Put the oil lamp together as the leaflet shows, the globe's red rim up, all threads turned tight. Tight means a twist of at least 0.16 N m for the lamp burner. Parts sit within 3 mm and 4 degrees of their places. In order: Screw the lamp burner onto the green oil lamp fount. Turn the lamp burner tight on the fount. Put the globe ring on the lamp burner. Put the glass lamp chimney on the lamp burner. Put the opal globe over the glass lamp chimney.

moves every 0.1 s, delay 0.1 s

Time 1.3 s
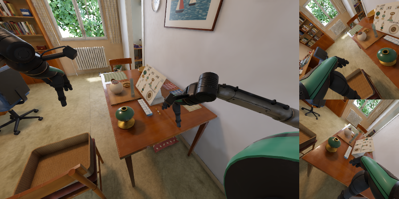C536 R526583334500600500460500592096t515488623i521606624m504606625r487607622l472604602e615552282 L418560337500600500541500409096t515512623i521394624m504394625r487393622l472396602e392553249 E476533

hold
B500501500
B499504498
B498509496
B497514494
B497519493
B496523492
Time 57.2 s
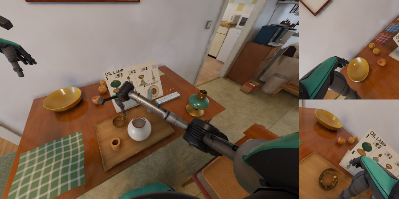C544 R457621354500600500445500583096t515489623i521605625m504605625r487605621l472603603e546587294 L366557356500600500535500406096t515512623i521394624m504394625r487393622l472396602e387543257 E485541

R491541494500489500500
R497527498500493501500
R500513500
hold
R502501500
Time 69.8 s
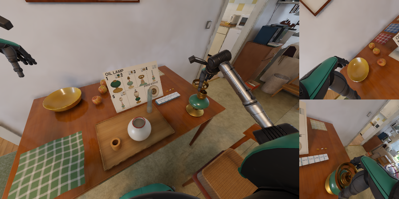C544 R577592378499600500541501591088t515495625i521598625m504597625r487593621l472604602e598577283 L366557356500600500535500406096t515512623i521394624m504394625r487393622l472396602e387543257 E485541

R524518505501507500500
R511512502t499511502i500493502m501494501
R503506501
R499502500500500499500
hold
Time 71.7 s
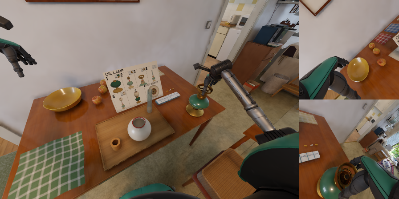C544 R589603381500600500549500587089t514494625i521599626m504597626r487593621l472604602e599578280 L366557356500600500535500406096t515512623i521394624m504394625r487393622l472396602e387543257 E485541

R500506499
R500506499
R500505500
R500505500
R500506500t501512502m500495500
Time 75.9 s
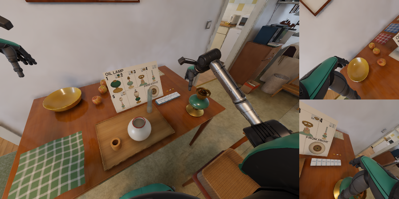C544 R556590380500600500507500600096t515490624i521602625m504604625r487605621l472603603e592578287 L366557356500600500535500406096t515512623i521394624m504394625r487393622l472396602e387543257 E485541

R442498497501479500500
R442499497500479501500
R442501497500480501500
R443503497500480501500
R444507496500480500500
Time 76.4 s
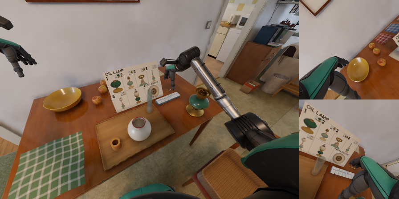C544 R527589378500600500472500596096t515490624i521602625m504604625r487605621l472603603e581579295 L366557356500600500535500406096t515512623i521394624m504394625r487393622l472396602e387543257 E485541

R446511497500480500500
R457516497500484501500
R471519498501488501500
R487515499501493501500
R496509499
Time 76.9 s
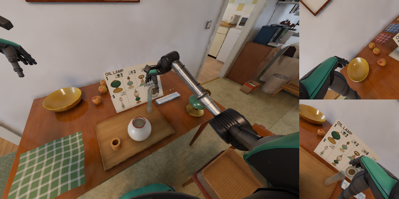C544 R504595377500600500445500583096t515490624i521602625m504604625r487605621l472603603e570580299 L366557356500600500535500406096t515512623i521394624m504394625r487393622l472396602e387543257 E485541

hold
hold
R500500500
hold
hold
hold
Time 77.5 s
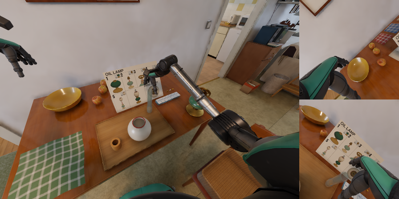C544 R503598377500600500442500582096t515490624i521602625m504604625r487605621l472603603e569581298 L366557356500600500535500406096t515512623i521394624m504394625r487393622l472396602e387543257 E485541

R498507500t500504501i500497500m500495500r500495500l500498501
R495516500t500509501i500492500m500489500r500490500l501494503
R496523499499500499500t500513501i500491500m500487501r500488500l501493503
R498524500t500511500i500493499m500487501r500488500l500494503
R500525500t500509499i500492499m500488500r500488500l500494503
R500525499t500510500i500490500m500488500r500488500l500491503
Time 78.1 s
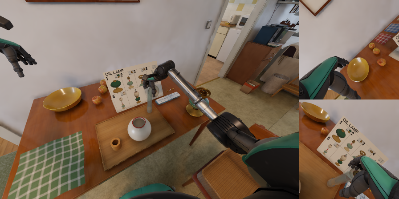C544 R501606377500600499442501582074t515503625i521592626m504591626r487592621l472596606e568583297 L366557356500600500535500406096t515512623i521394624m504394625r487393622l472396602e387543257 E485541

R501523499t500511500i500489500m500495500r500494500l500490502
R500520499t500504500i500496500m500495500r500495500
R500512500t500502500i500496500r500496500l500496500
Rt500502500i500497500r500497500l500496500
Ri500498500l500496500
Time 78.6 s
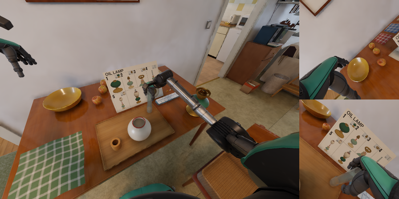C544 R501616377500600499442501582052t515513625i521581626m504579626r487579621l472584609e568586294 L366557356500600500535500406096t515512623i521394624m504394625r487393622l472396602e387543257 E485541

Rt501508499i500496499m500497499
Rt500501500i500499500m500499500
Rt500505499i500496499m500497499r500493500l500493500
Rt500503500i500496500m500496500r500495500l500495500
Rt500504500i500495500m500495500r500495500l500496500
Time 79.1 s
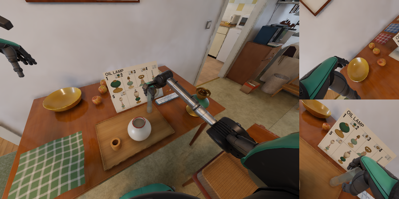C544 R501616377500600499442501582043t515518624i521576625m504576625r487577622l472578609e568586294 L366557356500600500535500406096t515512623i521394624m504394625r487393622l472396602e387543257 E485541

Rt500503500m500496500r500495500l500495500
Rt500503500i500496500m500496500r500495500
Rt500503500i500496500m500496500r500495500l500495500
Rt500503500i500496500m500496500r500495500l500495500
Rt500504500i500496500m500496500r500495500l500495500
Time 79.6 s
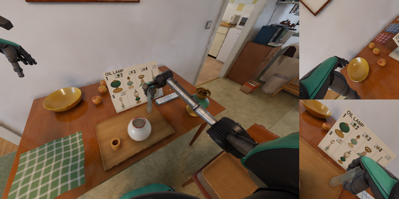C544 R501616377500600499442501582031t515523624i521569625m504569625r488568622l472570609e568586294 L366557356500600500535500406096t515512623i521394624m504394625r487393622l472396602e387543257 E485541

Rt500499500i500495500m500501500r500495500l500494500
Rt500505499i500498500m500499500r500498500l501498500
Rt501514497i500495498m500497499
Rt501517496i500494498m500496499
Rt501512497i500494498m500497499
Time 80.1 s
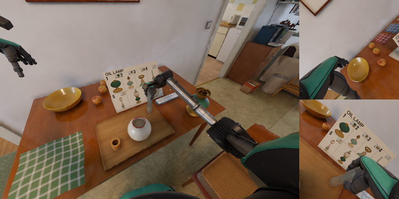C544 R501616377500600499442501582027t515525624i521567625m504568625r488562622l473564609e568586294 L366557356500600500535500406096t515512623i521394624m504394625r487393622l472396602e387543257 E485541

Rt500512497i500493498m500496498
Rm500495498
Rt500513497i500491498m500494498r500499500l500499500
Rt501513497
R500498500
R500490500
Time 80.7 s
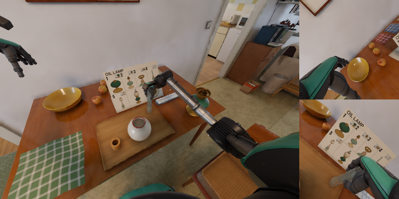C544 R501616377500600499442501582026t515526624i522566625m504568625r488562622l473564609e568586294 L366557356500600500535500406096t515512623i521394624m504394625r487393622l472396602e387543257 E485541

R500481500
R501473500501501500500
R503469500500502500500
R509461500500505500500
R517456501500507500500
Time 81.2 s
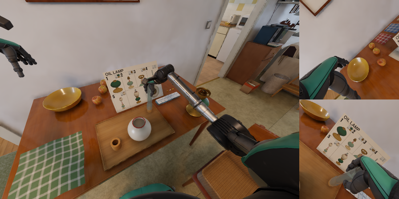C544 R502607377500600500443500582026t515526624i522566625m504568625r488562622l473564609e569583296 L366557356500600500535500406096t515512623i521394624m504394625r487393622l472396602e387543257 E485541

R527454502500509500500t501515496i499492498m501494499
R535457502500509500500t502517495i499491497
R542461502500509500500t502519495i499489497m501493498e522485503
R545466502500509500500t502520494
R548469502499509500500m500492497
